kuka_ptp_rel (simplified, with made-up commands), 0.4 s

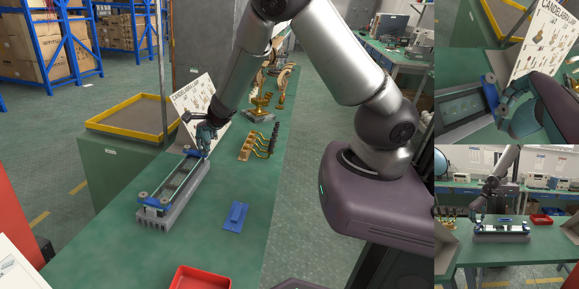R joints -22 49 -41 114 -64 -2 115, 519 -150 914, 0 0 -100, 64 -77 0, 22, tips 14 27 124, 24 64 126, 6 64 126, -10 43 56, -22 41 51. Torso joints 750. Base. Camera 258 587 1376, 24 -84 -49, -95 -30 4

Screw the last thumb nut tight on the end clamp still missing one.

PTP_REL {A1 -1.09, A2 -13.61, A3 -1.19, A4 6.36, A5 -12.96, A6 -2.67, A7 -4.63}
GRIP(73.4)
SET_thumb({thumb_x 0.0, thumb_y -22.1, thumb_z 0.1})
SET_index({index_x -0.6, index_y 24.6, index_z 0.3})
SET_middle({middle_x 0.0, middle_y 24.6, middle_z 0.0})
SET_ring({ring_x 0.2, ring_y -3.4, ring_z 8.2})
SET_little({little_x -0.4, little_y -2.1, little_z 4.5})
